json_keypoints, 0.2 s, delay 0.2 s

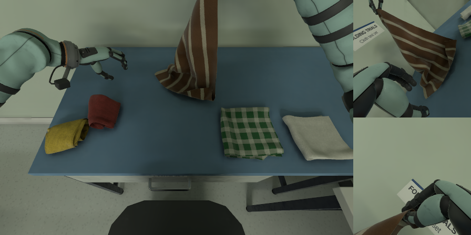R 661 -94 1175, 68 26 -68, 64 24 73, 0, tips 11 34 105, 19 42 105, 5 41 105. L 547 184 943, 20 -29 -94, -54 77 -35, 40, tips 13 -13 104, 18 -65 105, 4 -66 105. Base. Head 0 48. Camera 167 1 1298, 52 0 -86, 0 -100 0
{"right": {"points": [579.0, -124.8, 1257.1, 654.6, -96.0, 1167.9, 667.4, -91.2, 1182.5], "thumb": [11.1, 33.9, 104.5], "index": [18.6, 41.6, 105.3], "middle": [4.6, 40.9, 104.6]}, "left": {"points": [522.4, 218.1, 1055.5, 530.5, 206.9, 932.6, 562.6, 160.7, 953.6], "thumb": [12.5, -13.0, 104.4], "index": [17.7, -65.5, 105.1], "middle": [3.6, -65.8, 105.2]}, "base": [0.0, 0.0, 0.000], "head": [0.000, 0.839]}

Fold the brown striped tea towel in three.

{"right": {"points": [554.2, -127.1, 1314.1, 632.7, -88.2, 1231.5, 643.9, -82.7, 1247.1], "thumb": [16.7, 66.4, 86.2], "index": [14.7, 19.6, 92.8], "middle": [4.1, 30.4, 98.5]}, "left": {"points": [522.4, 218.0, 1055.6, 530.3, 206.9, 932.6, 562.6, 160.4, 953.8], "thumb": [12.7, -12.7, 104.4], "index": [17.7, -66.1, 105.1], "middle": [3.5, -66.3, 105.2]}, "base": [0.0, 0.1, 0.000]}
